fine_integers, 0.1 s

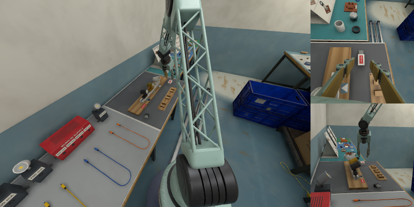R 847 -524 107, 17 -42 -89, -92 -38 1, 66. Base. Head -32 45. Camera 49 167 716, 60 -38 -70, -53 -85 0
84666,-52442,10707,23486,-15646,5545,6557,0,0,0,-5601,7820

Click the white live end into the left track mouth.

84771,-53216,8507,24666,-14503,5562,6557,-5,11,1,-5578,7819
